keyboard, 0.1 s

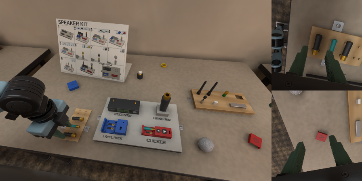R 395 272 159, 0 100 1, 12 -1 99, 48. L -266 423 176, 0 100 0, 13 0 99, 34. Base. Camera 483, 0 75 66, 100 0 0

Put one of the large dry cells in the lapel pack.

L> f6 w1
